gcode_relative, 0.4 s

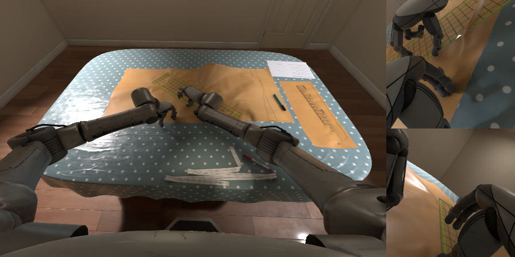R 795 79 33, 37 38 -85, 60 60 53, 48, tips 13 19 134, 25 83 135, 6 83 135, -10 43 71. L 650 156 19, -7 5 -100, -82 56 9, 63, tips 12 -11 134, 26 -88 136, 7 -92 135, -11 -44 72. Camera 128 4 664, 59 2 -80, 3 -100 0

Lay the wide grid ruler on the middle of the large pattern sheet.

T1 G91 G1 X0.9 Y-0.9 Z0.7 A0.0 B0.0 C0.0 S50.9
T2 G91 G1 X0.0 Y-0.1 Z0.0 A0.0 B0.0 C0.0 S64.4
T2 M100 (index) 0.0 -3.3 0.0
